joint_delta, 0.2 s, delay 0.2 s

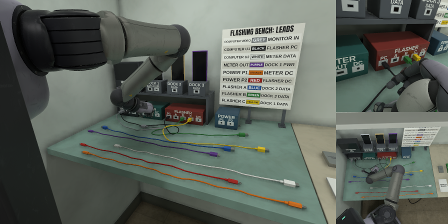R joints 96 56 45 116 24 83 4, 496 -283 71, 64 0 -77, 6 -100 4, 15, tips 12 20 104, 13 59 105, 5 36 63, -8 34 55. Torso joints 810. Base. Camera -330 -268 362, 94 -13 -33, -16 -99 -5

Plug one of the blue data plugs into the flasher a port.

R485416518511441424439499t500500500i499500500m500501499r500500500 T502 B500500500
